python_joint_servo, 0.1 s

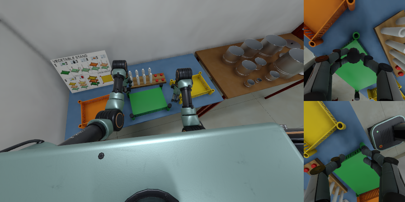R joints 10 -4 100 -4 -110 -160, 465 -213 173, -1 0 -100, -94 35 1, 44, tips 0 -31 145, 12 30 147, -12 30 146. L joints 31 -13 66 -11 -98 155, 573 128 162, -1 0 -100, 86 -51 0, 24, tips 0 20 146, 12 -21 147, -12 -20 146. Torso joints 826. Base. Camera 116 -4 828, 45 -5 -89, -11 -99 0
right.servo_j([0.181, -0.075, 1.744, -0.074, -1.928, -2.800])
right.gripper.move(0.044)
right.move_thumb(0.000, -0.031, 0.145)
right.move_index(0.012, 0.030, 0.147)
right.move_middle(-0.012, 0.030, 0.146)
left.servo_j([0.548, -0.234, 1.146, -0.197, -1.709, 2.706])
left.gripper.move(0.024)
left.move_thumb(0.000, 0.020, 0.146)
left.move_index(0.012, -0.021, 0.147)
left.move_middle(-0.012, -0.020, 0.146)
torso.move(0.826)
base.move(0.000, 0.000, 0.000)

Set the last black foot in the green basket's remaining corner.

right.servo_j([0.182, -0.072, 1.742, -0.070, -1.928, -2.799])
right.move_index(0.012, 0.030, 0.146)
left.servo_j([0.549, -0.235, 1.144, -0.199, -1.707, 2.707])
left.gripper.move(0.009)
left.move_thumb(0.000, 0.009, 0.142)
left.move_index(0.012, -0.012, 0.144)
left.move_middle(-0.012, -0.012, 0.143)
base.move(0.005, 0.043, -0.077)
